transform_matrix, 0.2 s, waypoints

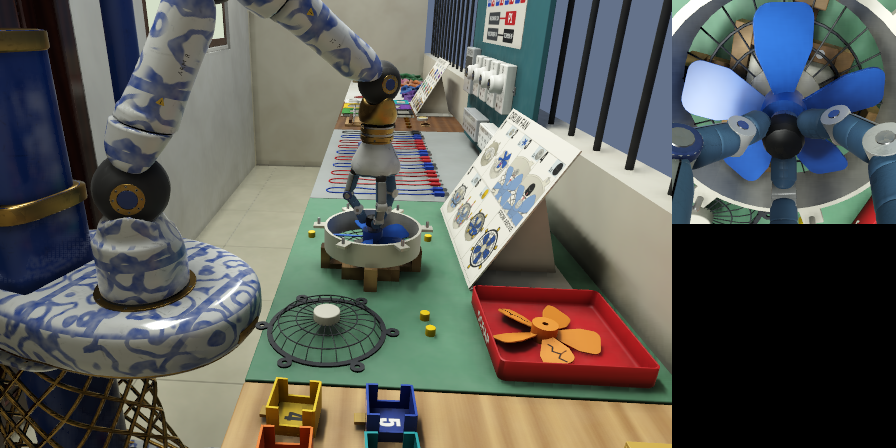R 358 293 906, 0 0 -100, 100 4 0, 22, tips 0 -18 146, 17 8 145, -17 10 146. Base. Camera 612 -569 1256, -33 87 -38, 93 36 1
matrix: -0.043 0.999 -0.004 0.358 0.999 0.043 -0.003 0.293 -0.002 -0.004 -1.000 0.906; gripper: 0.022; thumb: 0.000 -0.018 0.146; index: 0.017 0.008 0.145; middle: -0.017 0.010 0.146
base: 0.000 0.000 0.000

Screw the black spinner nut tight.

matrix: 0.478 0.878 -0.005 0.357 0.878 -0.478 0.000 0.293 -0.003 -0.004 -1.000 0.906; gripper: 0.008; thumb: 0.000 -0.008 0.141; index: 0.006 0.004 0.140; middle: -0.009 0.001 0.141
